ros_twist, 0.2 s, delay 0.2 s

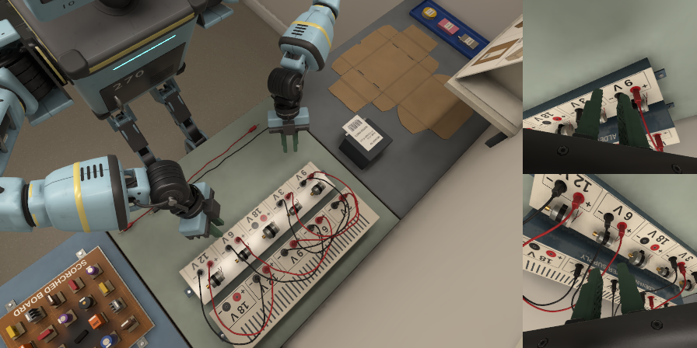R 567 -118 190, 41 18 -90, -71 68 -18, 19. L 501 204 108, 43 -13 -90, 62 76 19, 19. Base. Camera 721 -186 923, -24 30 -92, 66 74 7

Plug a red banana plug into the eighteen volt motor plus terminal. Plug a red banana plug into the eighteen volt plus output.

right_twist: {linear: {x: -0.130, y: -0.104, z: -0.003}, angular: {x: -0.58, y: 0.31, z: 0.29}}
right_gripper: {position: 0.019}
left_twist: {linear: {x: -0.093, y: -0.004, z: 0.022}, angular: {x: 0.56, y: 0.35, z: -0.34}}
left_gripper: {position: 0.019}
cmd_vel: {linear: {x: 0.000, y: 0.000}, angular: {z: 0.00}}
